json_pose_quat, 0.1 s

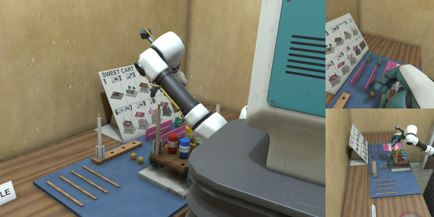R 457 -356 282, 49 -5 -87, -16 -99 -3, 40, tips 15 19 124, 24 74 126, 6 75 125, -10 40 66, -22 39 59. Base. Camera -93 560 617, 47 -81 -34, -86 -52 3
{"arm": {"position": [0.457, -0.356, 0.282], "rotation": [0.004, 0.963, -0.080, 0.256], "gripper": 0.040, "thumb": [0.015, 0.019, 0.124], "index": [0.024, 0.074, 0.126], "middle": [0.006, 0.075, 0.125], "ring": [-0.010, 0.040, 0.066], "little": [-0.022, 0.039, 0.059]}, "base": [0.000, 0.000, 0.000]}

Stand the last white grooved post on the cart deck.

{"arm": {"position": [0.458, -0.351, 0.284], "rotation": [0.006, 0.964, -0.079, 0.255], "index": [0.024, 0.075, 0.126], "little": [-0.021, 0.039, 0.059]}, "base": [0.008, 0.038, 0.001]}
